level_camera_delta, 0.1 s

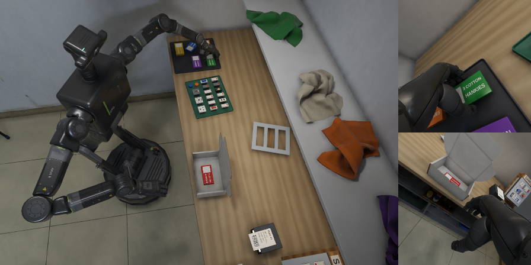R -173 1261 356, 4 100 1, 98 -4 18, 79, tips 15 0 124, 21 94 126, 4 94 125, -13 94 122, -28 95 107. L 130 1413 1344, 0 100 0, -99 -1 -17, 66, tips 15 -7 125, 21 -89 125, 4 -88 125, -13 -91 121, -28 -92 108. Base. Camera 2234, 3 88 47, 100 -3 0

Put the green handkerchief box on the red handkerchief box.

R500500500t500500500i500500500r500500500l500500500 L500500500500500500493t500497500i500505500m500505500r500506500l500508501 B500500500
